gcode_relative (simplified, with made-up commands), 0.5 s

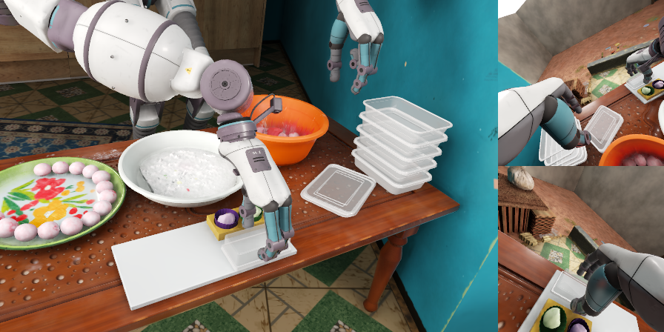R 869 -126 50, 0 -1 -100, 100 -2 0, 55, tips 21 21 154, 34 96 155, 10 96 155. L 712 155 247, -1 0 -100, -100 0 1, 28, tips 21 -25 153, 22 -91 155, 9 -54 93. Camera 1280 -424 504, -71 46 -53, 49 87 9

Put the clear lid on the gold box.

T1 G91 G1 X-22.1 Y-1.4 Z44.0 A0.0 B0.0 C0.0 S50.1
T1 M100 (thumb) 0.0 1.6 -0.9
T1 M100 (index) 0.1 -1.0 -0.9
T1 M100 (middle) -1.0 -1.8 -0.8
T2 G91 G1 X0.0 Y0.0 Z0.0 A0.0 B0.0 C0.0 S27.9
